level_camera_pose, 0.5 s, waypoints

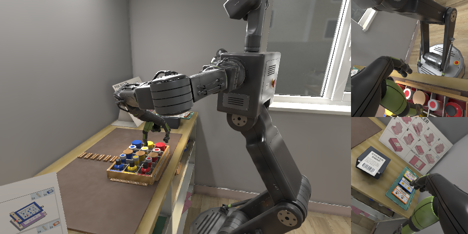R 194 252 1369, 1 100 0, -97 1 23, 96, tips 15 -12 123, 21 106 124, 4 106 125, -13 107 122, -28 104 102. L -76 362 744, 0 100 0, -89 0 -46, 69, tips 15 -5 125, 24 -89 125, 7 -89 125, -10 -41 64, -21 -39 59. Base. Camera 1301, 0 33 94, 100 0 0
R549563592501600500403501523096t500500500i500500500m500500500r500500500l500500500 L481591436500600500411500454069t500500500i500500500m500500500r500500500l500500500 B500500500

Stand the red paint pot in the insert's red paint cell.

L483580414500600499426499433070m500500501r500501502
